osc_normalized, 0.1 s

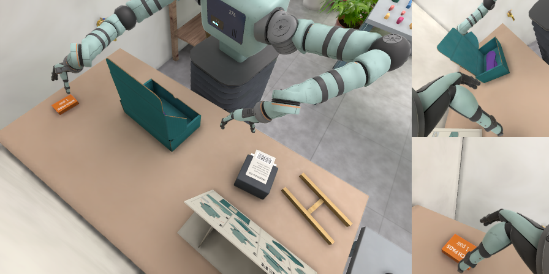R 680 -329 914, 46 1 -89, 4 -100 1, 81, tips 13 -11 103, 18 88 105, 4 90 105. L 371 318 993, 1 0 -100, -55 84 -1, 81, tips 13 11 103, 18 -89 104, 4 -90 105. Base. Camera 785 511 1645, -41 -32 -86, -69 72 6

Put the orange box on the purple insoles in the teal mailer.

[0.066, -0.014, -0.083, -0.008, 0.003, -0.012, -1.00, 0.000, 0.000, 0.000, 0.000, 0.000, 0.000, 0.000, 0.000, 0.000, 0.006, -0.002, -0.002, 0.000, 0.000, 0.000, -1.00, 0.000, 0.000, 0.000, 0.000, 0.000, 0.000, 0.000, 0.000, 0.000, 0.000, 0.000, 0.000]
